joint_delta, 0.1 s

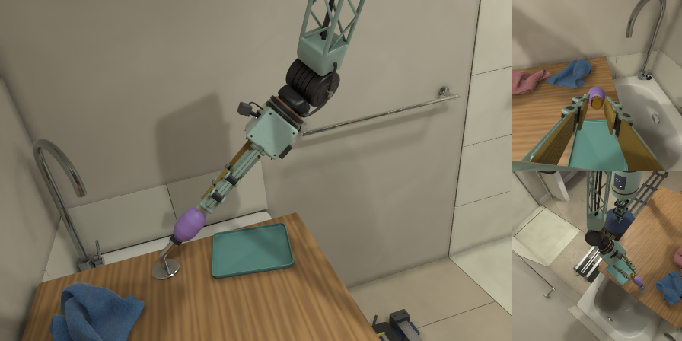R joints -19 59 94 84 47 -128, 822 525 164, 0 77 -64, 96 -18 -21, 36. Torso joints 239. Base. Camera 46 563 638, 86 -16 -48, -26 -96 -14

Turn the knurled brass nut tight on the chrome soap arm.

R500501500504501503464 B500500500
